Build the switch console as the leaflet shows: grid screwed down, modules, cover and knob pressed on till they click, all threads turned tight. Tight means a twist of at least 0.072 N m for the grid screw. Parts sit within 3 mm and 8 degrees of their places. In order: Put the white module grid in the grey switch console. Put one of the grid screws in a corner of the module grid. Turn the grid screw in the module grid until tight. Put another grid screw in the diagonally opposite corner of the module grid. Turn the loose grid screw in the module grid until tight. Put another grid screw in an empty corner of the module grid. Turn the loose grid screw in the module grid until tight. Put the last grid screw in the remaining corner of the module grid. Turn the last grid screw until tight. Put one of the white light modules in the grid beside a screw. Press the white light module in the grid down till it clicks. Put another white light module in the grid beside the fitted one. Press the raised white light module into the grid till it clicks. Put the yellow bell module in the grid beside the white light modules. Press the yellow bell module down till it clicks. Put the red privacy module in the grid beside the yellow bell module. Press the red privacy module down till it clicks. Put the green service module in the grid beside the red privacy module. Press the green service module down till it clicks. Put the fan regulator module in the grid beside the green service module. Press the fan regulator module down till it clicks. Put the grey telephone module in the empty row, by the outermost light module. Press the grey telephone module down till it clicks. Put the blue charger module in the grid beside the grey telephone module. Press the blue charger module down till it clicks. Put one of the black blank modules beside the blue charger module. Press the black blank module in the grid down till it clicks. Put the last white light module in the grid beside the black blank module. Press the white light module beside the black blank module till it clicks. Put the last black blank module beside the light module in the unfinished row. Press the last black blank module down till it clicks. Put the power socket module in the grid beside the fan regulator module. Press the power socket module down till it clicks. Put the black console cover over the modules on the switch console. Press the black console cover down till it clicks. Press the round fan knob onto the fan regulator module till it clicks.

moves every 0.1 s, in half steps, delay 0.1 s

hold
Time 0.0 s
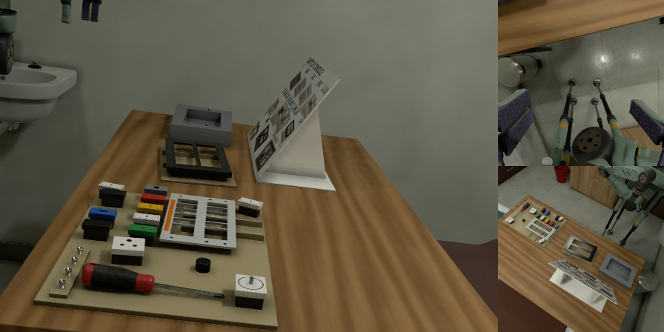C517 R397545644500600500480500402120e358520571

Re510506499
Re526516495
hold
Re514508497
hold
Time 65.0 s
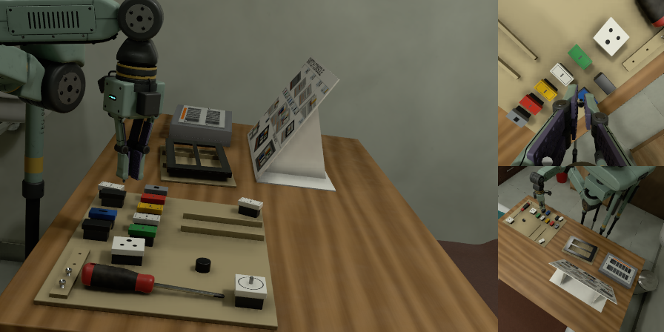C517 R461585500500600499437499422008e372540494

R530502629504470501500e552484491
R530502629502470499500e560482490
R528502630502470499500e571480490
R528502630502468499500e590494484
R527500628503468501500e609504484
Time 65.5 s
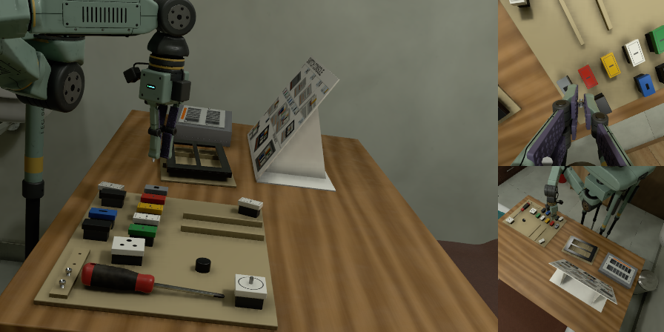C517 R468585534500600498461499408008e390535491

R527500628504470501500e618502493
R527502633502470499500e635508500
R523502629502470499500e634498515
R524500631502470499500e647504528
R523500628502472499500e642500544
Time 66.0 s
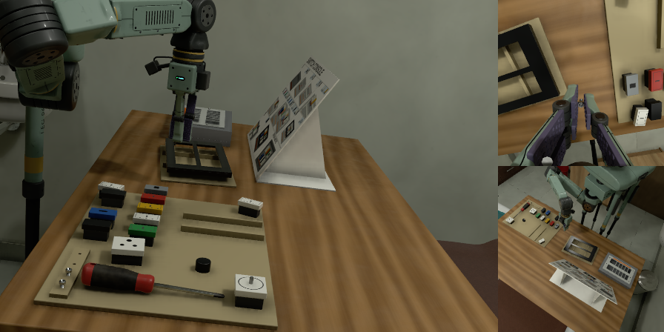C517 R475585567500600499487499401008e425534494

R522502630502470499500e649514557
R521500628502470499500e639508573
R522500630502470499500e625498586
R521500628502470499500e622512597
R518500631502470499500e613516607
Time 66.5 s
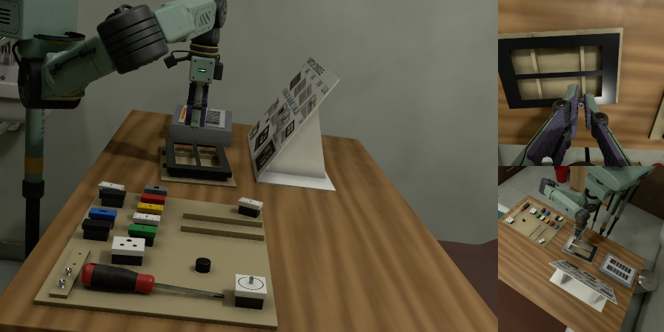C517 R481585601500600499514499401008e461535514

R519502629502470499500
R518500633502470499500
R518500631502470499500
R516500628504470499500
R517500629503470497500
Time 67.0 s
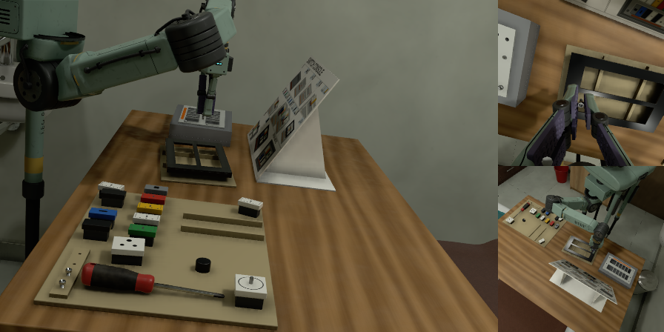C517 R485585635499600499540500409008e481535546

R516500632501470497500
R515500630501470497500
R515500628504470499500
R516500632504470499500
R514502633502470499500
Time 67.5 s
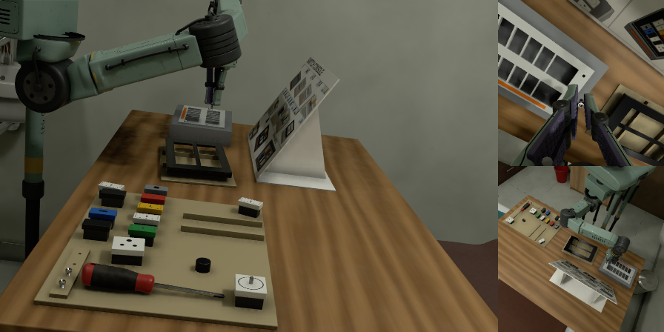C517 R488585670499600499564500423008e486538581

R513502631501470497500
R513502629503470497500
R511504625503472497500
R511512617501478497500
R509520600501486497500
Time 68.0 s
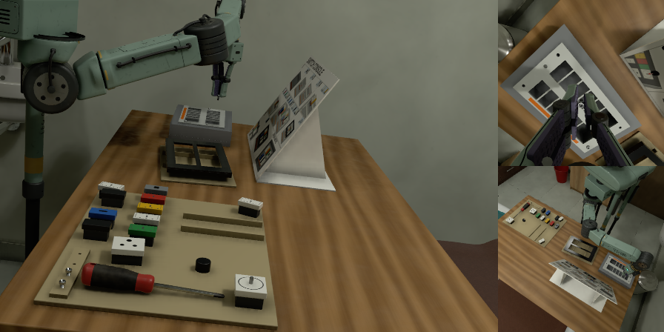C517 R490586703499600499581500441008e477543616

R508530578503490497500e453512580
R507534552
R507530527
R506526511
R504516501
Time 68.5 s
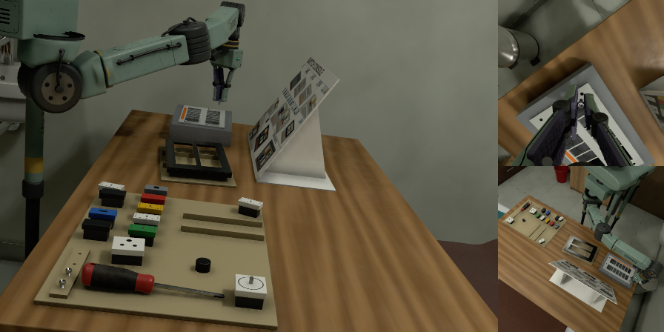C517 R491594715500600500583500445008e469547629

hold
hold
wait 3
R502498499
hold
hold
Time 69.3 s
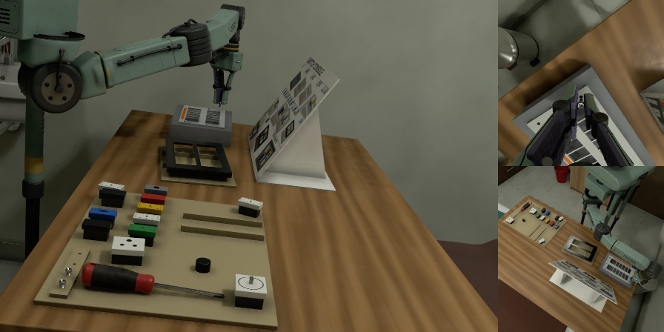C517 R492594715500600500583500445008e470547628

hold
R500508500
R500514500
R500516500
R500512500
R500510500
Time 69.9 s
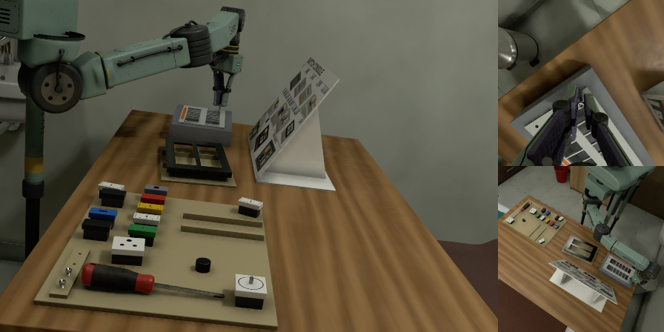C517 R492597715500600500583500445008e470548628

R500510500
R500510500
R500510500
R500508500
hold
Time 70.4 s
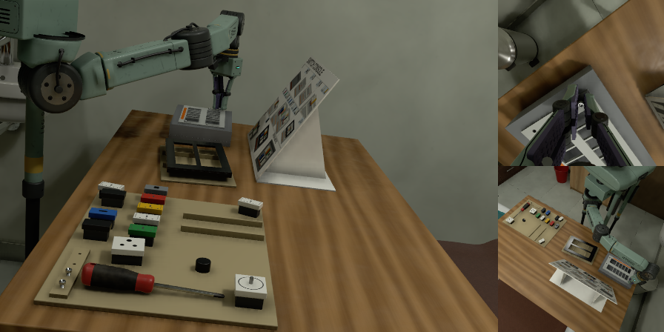C517 R492599715500600500583500445008e471549628

hold
R502502499500544500500
R503502497500592500500
R502500495500612500500
R502502495500614500500
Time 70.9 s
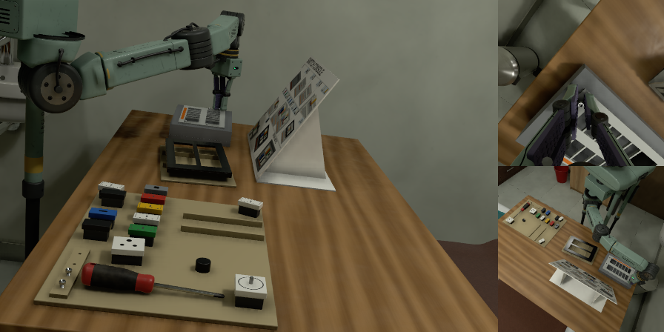C517 R492599715500600500554500416008e471549627

R501502496500614500500
R500500494500614500500
R498500494500612500500
R496500495502614499500
R497500497502614499500
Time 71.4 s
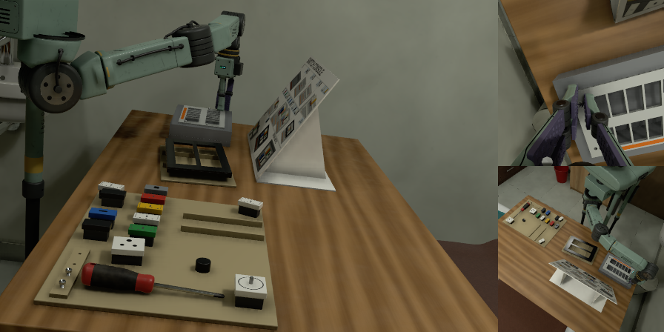C517 R492599713500600500455500410008e472547625

R495500498501614502500e498484494
R496502499501614502500
R494502500500614500500
R494502502500614500500
R494502502502612499500
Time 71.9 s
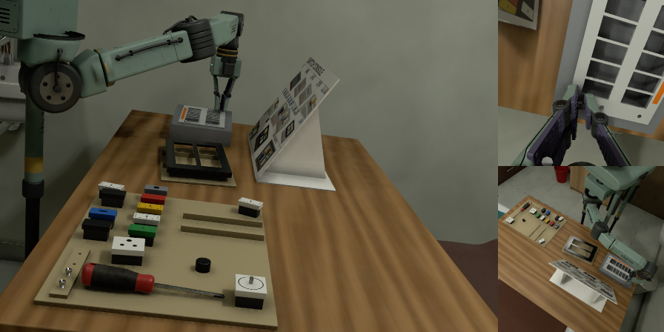C517 R491599712500600500400500492008e471543624

R495502504502616499500
R495502504500616500500
R496502506500614500500
R498502507500612500500
R498502507500612500500
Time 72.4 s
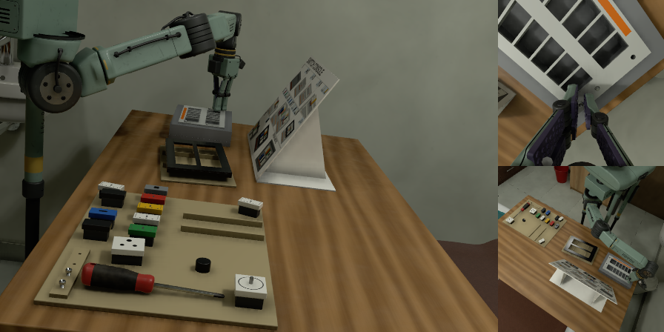C517 R489599713500600500442500582008e470541625

R500502506502606499500
R501502504502570499500
hold
hold
R501502502500500500500
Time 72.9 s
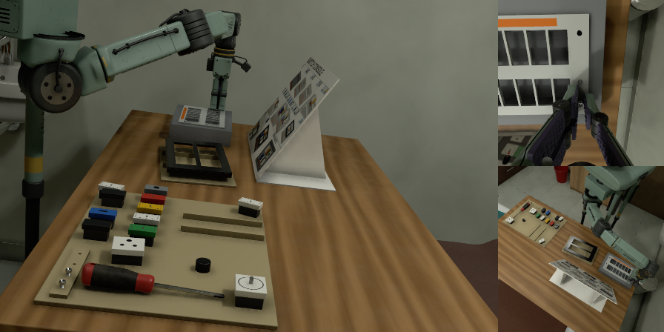C517 R489599714500600500500500600008e469540626

hold
hold
R503502501500500500510
R503502501500500500507
hold
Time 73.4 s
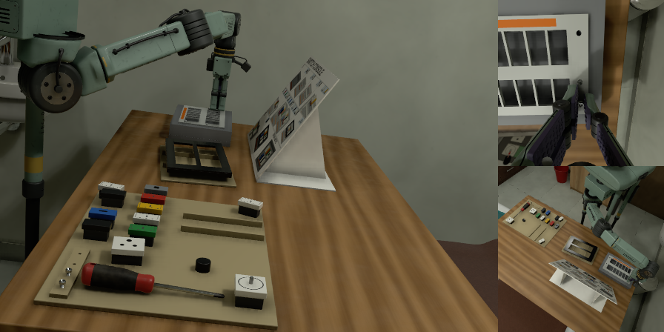C517 R489599714500600500501500600009e469540626

R500502500
R500498500500492500500
R502498499500454500500
R506498498500414500500
R508500499500394500500e502506499
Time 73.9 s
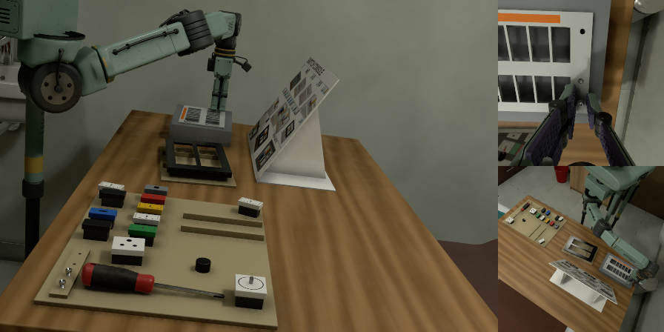C517 R490599714500600500479500598015e469541626

R507500502500390500500
R504500505500390500500
R502500506500388500500
R501500508500390500500
R498500507499390498500
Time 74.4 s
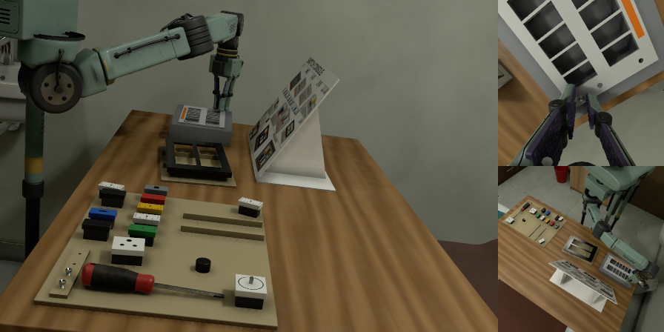C517 R491599715500600500406500535015e469544627

R497500503499392498500
R496500499500392500500
R495500498500390500500
R495500498500390500500
R495500498498388501500
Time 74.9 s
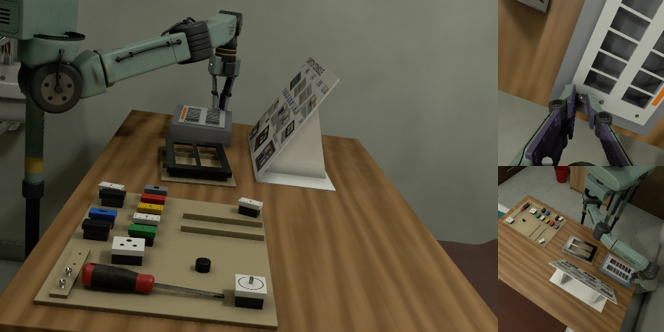C517 R490599715500600500419500441015e470546627

R496500495498388501500
R498500494500388500500
R500502494500398500485
R499502496500434500500
R499500498500476500500
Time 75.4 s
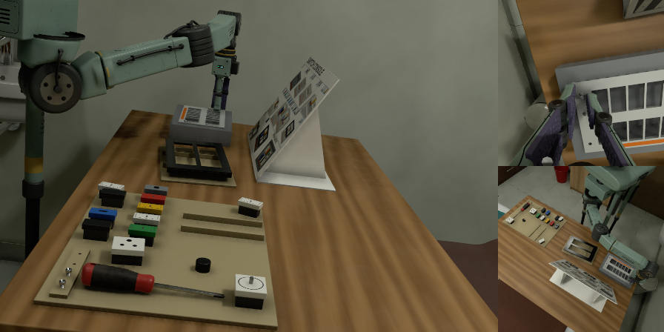C517 R489599714500600500501500400013e472548626

R500498500
R501498502500500500500
hold
hold
hold
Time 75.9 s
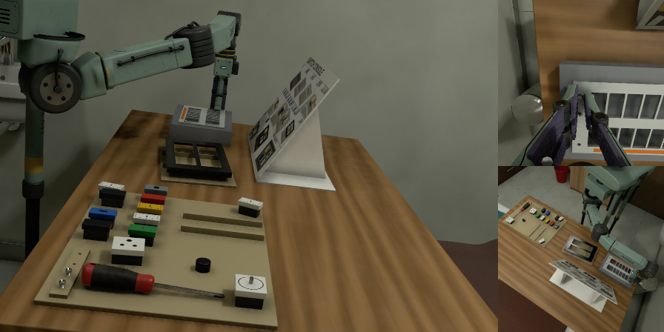C517 R489599714500600500506500400008e472548626

hold
hold
R501498504502544499500
R502498506502590499500
R503498508500612500500e488486508
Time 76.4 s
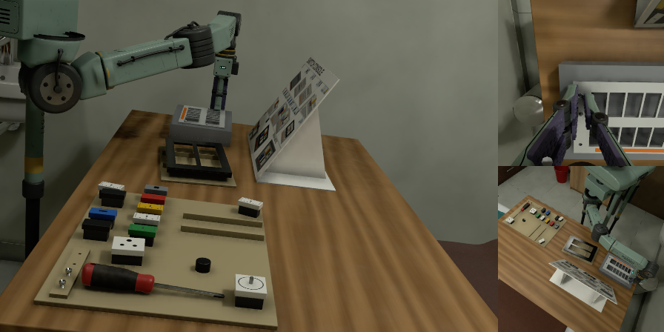C517 R489599714500600500486500401008e472547626

R504498507500614500500
R504498505500612500500
R506498504501612497500
R506498504499612498500
R507498502500612500500
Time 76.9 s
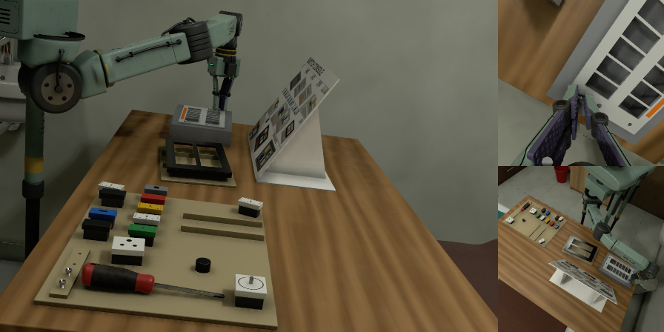C517 R490599715500600500408500461007e469545628

R507498502502610499500
R506498500502608499500
R506498498500610500500
R506498498500610500500
R505498496499612498500
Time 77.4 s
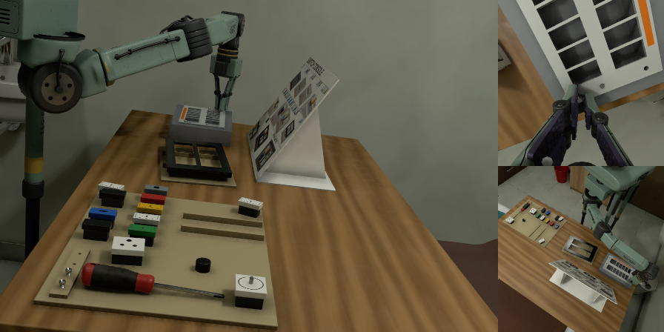C517 R492599715499600500417499556007e469544628

R505498496499612498500
R502498495500612500500
R502498495500612500500e496484495
R501498496500610500500
R498498494500612500500
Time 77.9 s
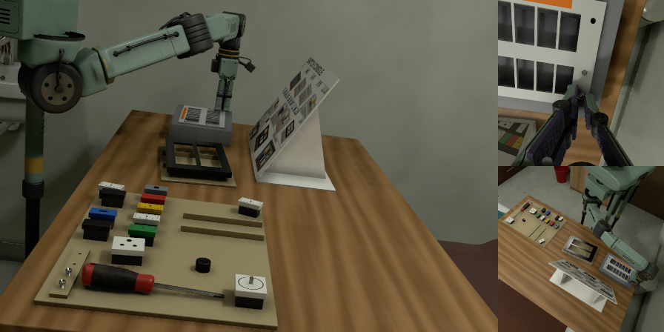C517 R492599714500600500503500600008e468540627

R498498494502612499500
R496500495502612499500e504490492
R497500497500612500500
R495500498500604500500
R497500499500566500500
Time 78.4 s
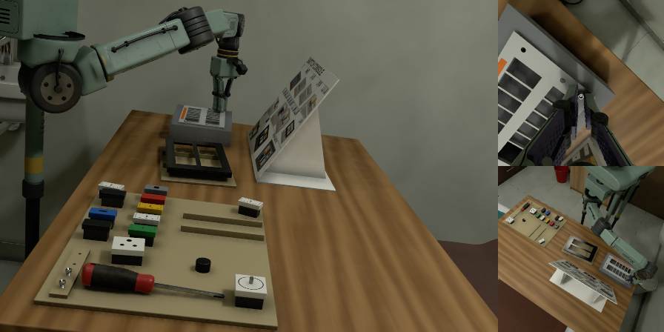C517 R491599712500600500591500542008e468537625

hold
R500498500500504500500
hold
hold
R501498502500500500510
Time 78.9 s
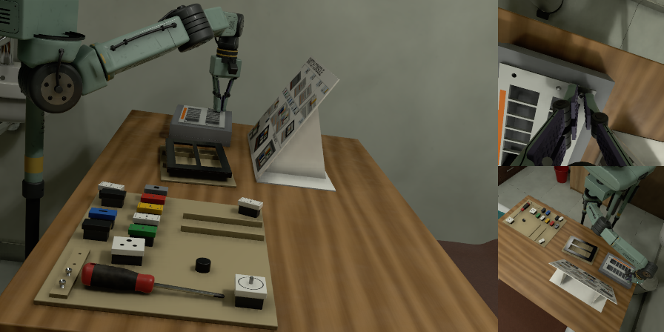C517 R491599712500600500595500532008e468537625

R501498502500500500507
hold
hold
R500502500500492500500
R502502499500454500500
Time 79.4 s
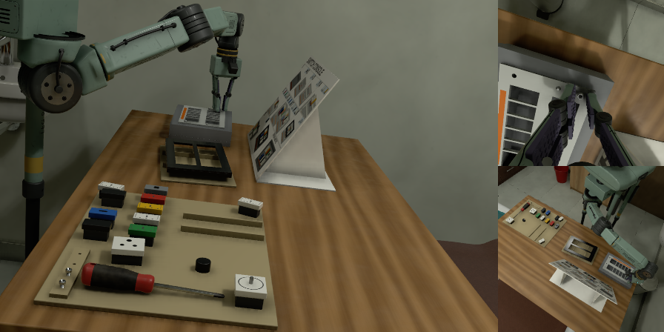C517 R491599713500600500595500533015e468537625

R504500501500414500500
R506500504500394500500
R504500505500390500500
R502500506500388500500
R502500506500388500500
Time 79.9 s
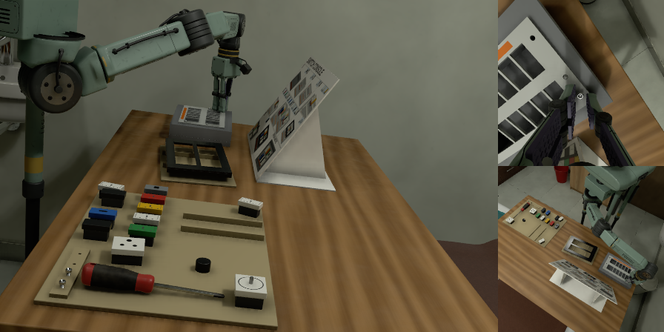C517 R492599713500600500541500591015e469541626

R500502506500390500500
R498500507499390498500
R498500507499388498500
R496500506500388500500
R497500503500388500500
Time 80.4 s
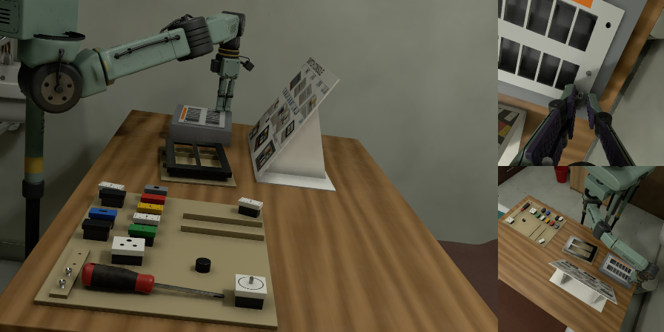C517 R492599715500600500445500584015e469544628

R497500503500390500500
R494500502500390500500
R492500503499388498500
R494500500499388498500
R493500498498388501500
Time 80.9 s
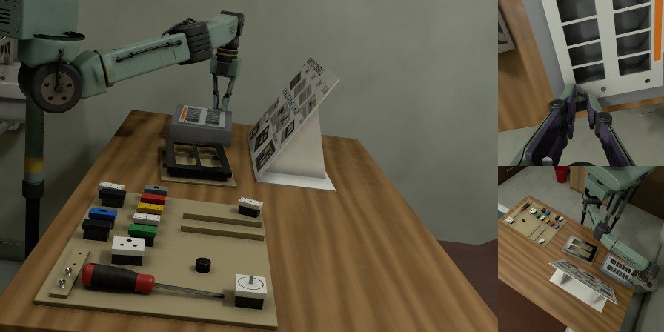C517 R491599716500600500400500498015e470546628

R497500497498390501500
R495500498500390500500
R496500495500390500500
R496500495500388500500
R498500494500386500500
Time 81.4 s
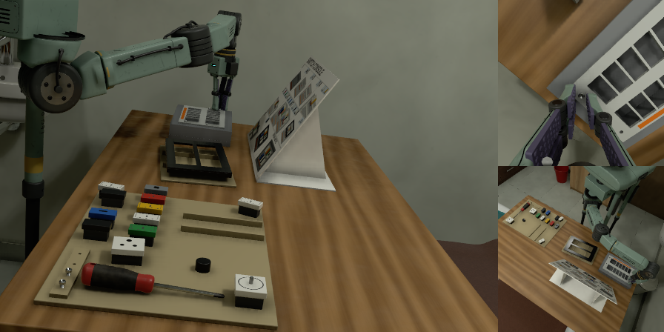C517 R489599715500600500448500414015e472548626

R498502494500398500485
R499500496500434500500
R500500500500474500500
R500500500
hold
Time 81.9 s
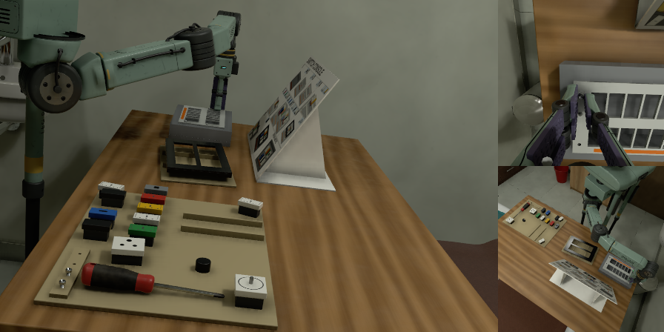C517 R489599714500600500506500400008e473549625

hold
hold
hold
hold
hold
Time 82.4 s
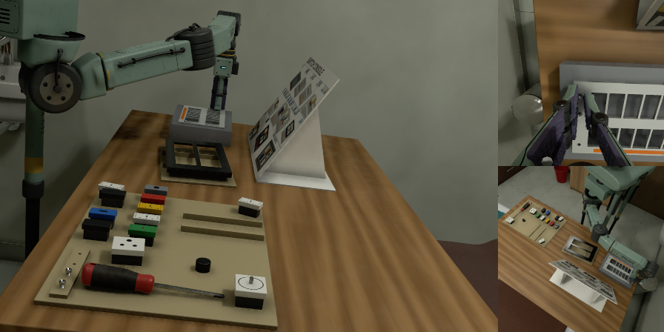C517 R489599714500600500506500400008e473549625

R501500504500546500500
R502500506500590500500
R503500508500610500500
R503500508500612500500e488486508
R504500505500612500500e491488505
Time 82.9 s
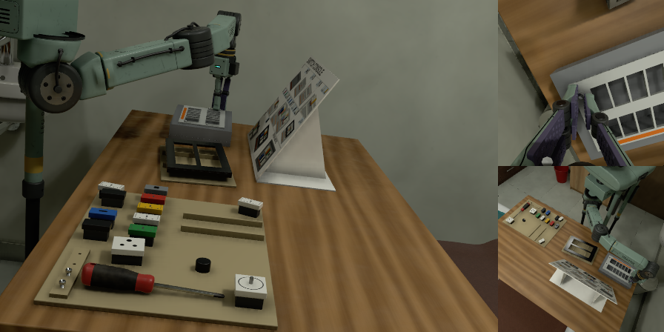C517 R489599715500600500440500420008e471547627

R506500504500614500500
R506500504502612499500
R508500504502612499500
R507500502500610500500
R506500500500610500500
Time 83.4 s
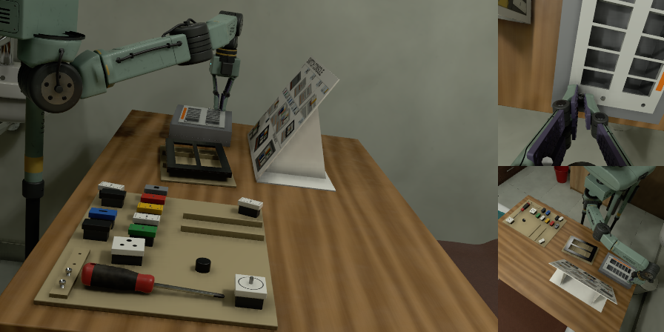C517 R491599715500600500400500499008e470546628

R506500500500612500500
R506500498502610499500
R505500496502610499500
R505500496500612500500
R502500495500610500500
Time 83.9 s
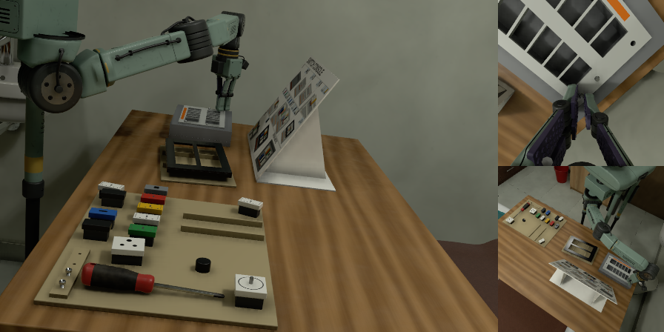C517 R492599715500600500446500584008e470544627

R502500495500610500500
R501500496500610500500
R501500496500612500500e494480496
R498500494500614500500
R498500494500614500500
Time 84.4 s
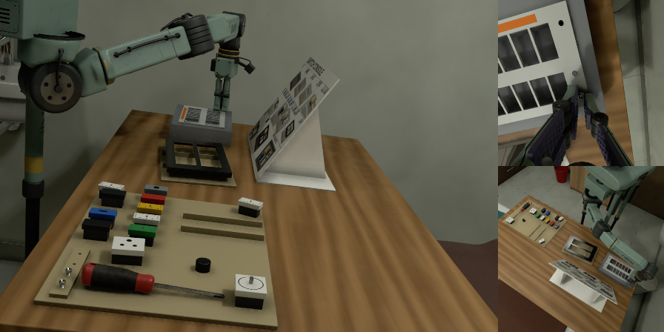C517 R492599713500600500542500591008e469540626

R497500497500612500500
R497500497500602500500
R497500499500568500500
hold
hold
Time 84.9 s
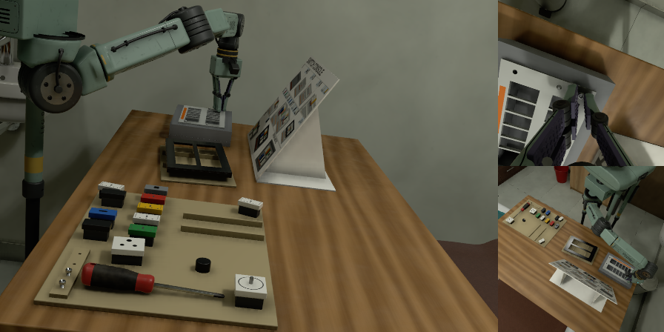C517 R491599712500600500594500533008e469538625

R500500500500500500500
hold
R500500500500500500510
R500500500500500500507
hold
hold
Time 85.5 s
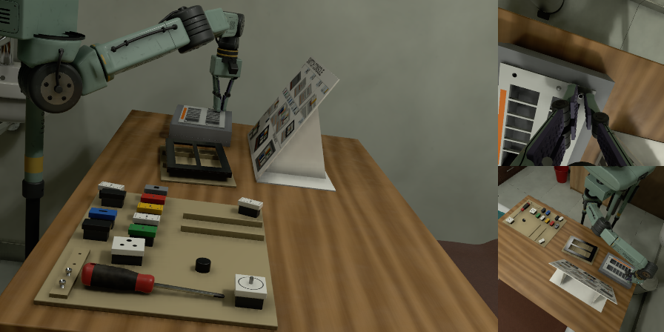C517 R491599712500600500595500532015e469538625

R500500500500492500500
R503500501500456500500
R505500502500416500500
R506500504500394500500
R504500505499390498500
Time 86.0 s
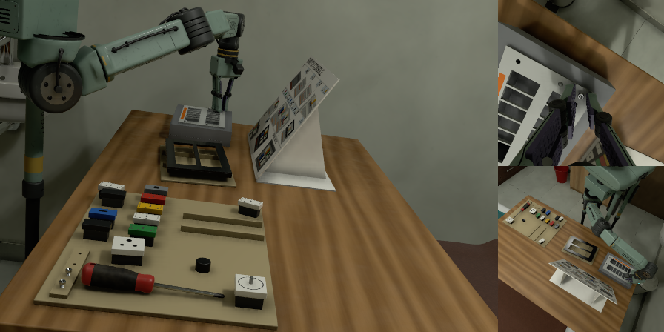C517 R492599713500600500574500568015e469540625

R502500506499390498500
R500500506500390500500
R500500506500386500500
R500500506500388500500
R498500507500388500500
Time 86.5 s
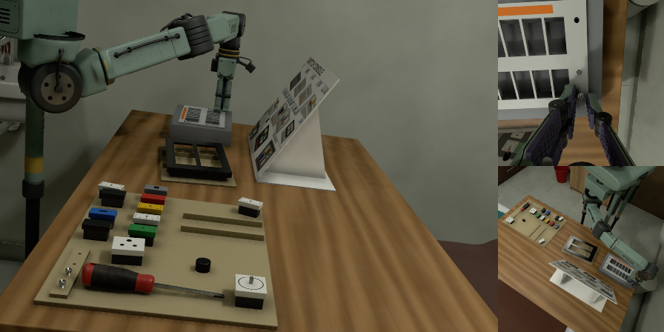C517 R492599714500600500472500596015e470544627

R498500505500390500500
R495500504500390500500
R495500504500390500500
R495500504500390500500
R494500502499390498500
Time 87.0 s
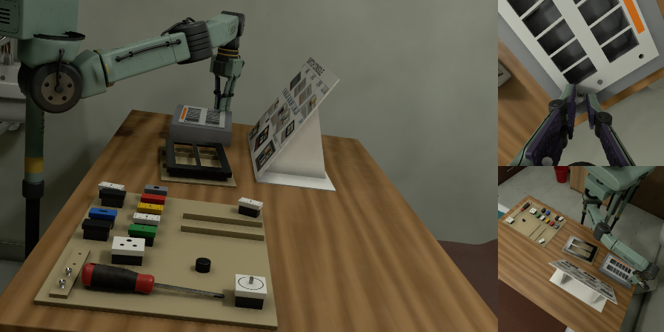C517 R491599716500600500407500537015e470546628

R494500500499390498500
R495500498500392500500
R495500498500390500500
R497500497500390500500
R494500496498390501500
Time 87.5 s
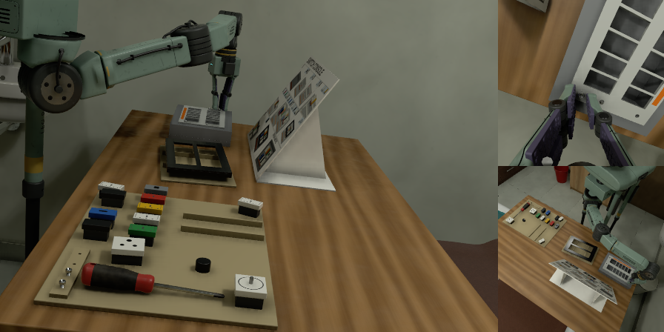C517 R490599715500600500419500442015e471548627

R496500495498388501500
R498502494500390500500
R498502494500398500485
R499502496500434500500
R499500498500476500500
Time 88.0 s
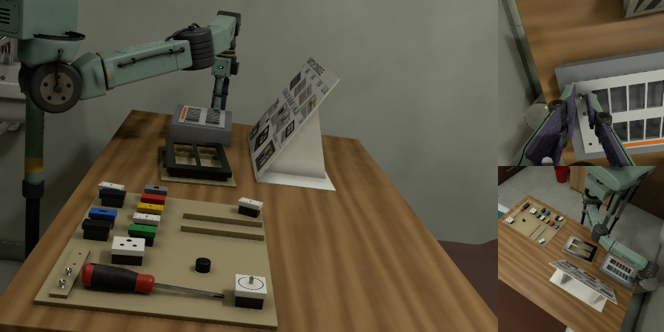C517 R489599714500600500501500400012e473549626

R500500500500496500500
hold
hold
hold
hold
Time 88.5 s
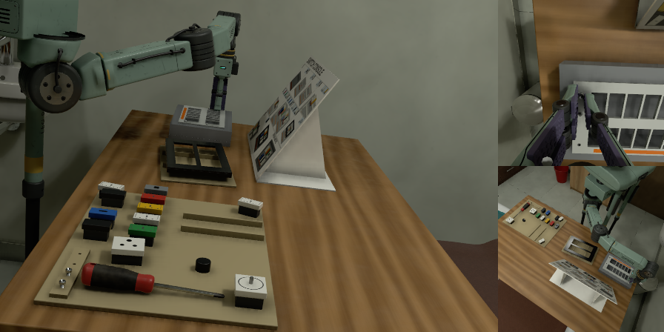C517 R489599714500600500506500400008e473549626

hold
hold
hold
R501500504500544500500
R502500506500590500500e491488505
R503500508502610499500
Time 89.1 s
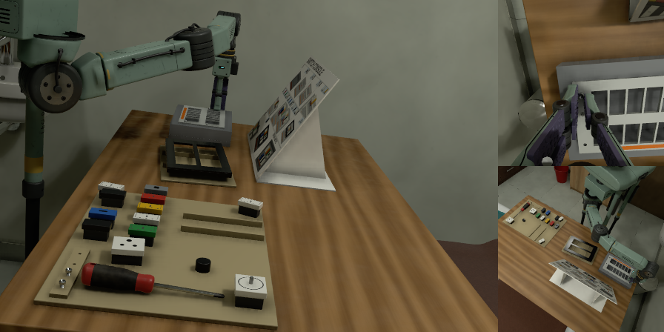C517 R489599714500600499475499403007e472548626

R504500507502612499500
R504500505502610499500
R506500504500612500500
R506500504500610500500
R507500502500612500500
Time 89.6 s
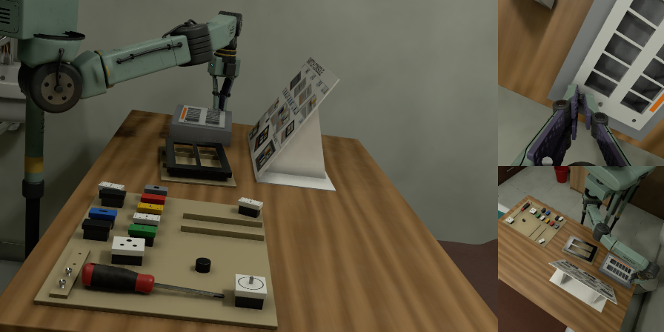C517 R490599715499600500405499470007e470547628

R507500502502610499500
R506500500501610497500
R506500498499612498500
R506500498500610500500
R505500496500612500500
